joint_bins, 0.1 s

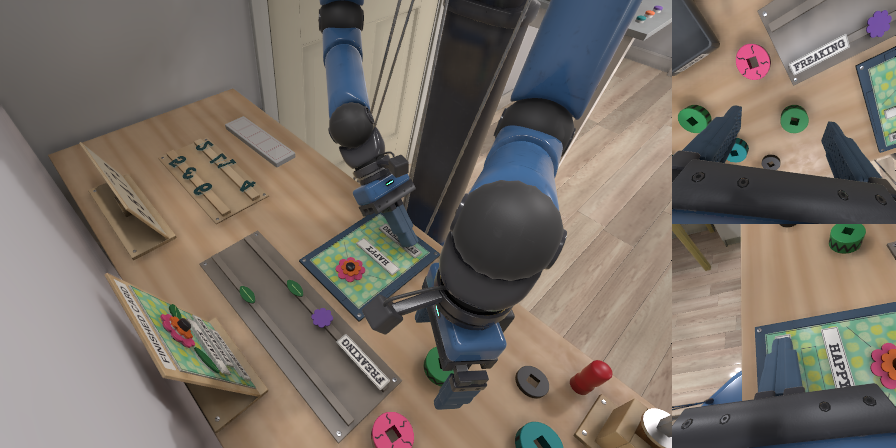R joints -46 -12 99 35 -52 129, 290 147 31, 8 73 -68, 99 -10 0, 0. L joints 13 11 103 0 -113 123, 481 310 119, 1 0 -100, -69 -73 -1, 94. Torso joints 716. Camera 709 342 556, -50 -44 -74, -68 73 3

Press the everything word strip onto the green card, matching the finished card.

135 122 132 133 125 120 0 128 128 128 128 128 128 255 128
